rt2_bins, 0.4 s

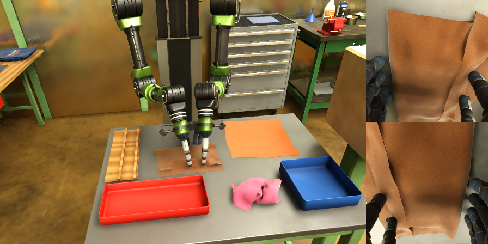R 552 45 874, -1 16 -99, -99 -15 -2, 115, tips 0 -67 145, 12 66 146, -12 66 146. L 541 98 874, 4 -15 -99, 99 16 1, 116, tips 0 68 146, 12 -65 147, -12 -66 147. Base. Camera 1395 76 1560, -84 -4 -54, -3 100 -4

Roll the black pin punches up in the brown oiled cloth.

0 127 128 127 128 128 128 41 128 133 129 128 123 129 128 124 129 127 128 126 128 128 128 34 128 125 128 128 130 128 128 131 128 128 128 128
